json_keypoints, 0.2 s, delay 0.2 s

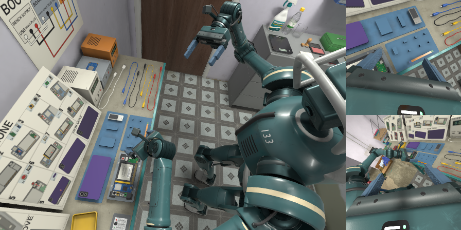R 396 -154 338, 17 86 -48, 82 -39 -41, 110. L 493 134 62, 58 -21 -78, -33 -94 1, 110. Base. Camera 339 368 750, 10 -52 -85, -91 -39 14
{"right": {"points": [374.7, -257.0, 395.5, 342.3, -128.0, 364.9, 449.1, -179.3, 311.4]}, "left": {"points": [422.9, 159.7, 156.3, 471.2, 72.8, 62.9, 514.4, 195.0, 61.6]}, "base": [0.0, 0.0, 0.000]}

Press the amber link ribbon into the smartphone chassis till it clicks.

{"right": {"points": [374.8, -257.1, 395.5, 342.3, -128.1, 364.9, 449.1, -179.4, 311.5]}, "left": {"points": [421.9, 93.6, 152.8, 493.1, 25.4, 58.6, 497.7, 155.0, 57.5]}}
